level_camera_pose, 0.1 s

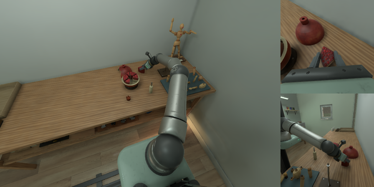R 17 679 844, -65 70 31, 44 0 90, 44. Camera 736, 0 79 61, 100 0 0
R504670461435570531544500590044

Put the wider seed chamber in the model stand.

R504663460433570526536500593034
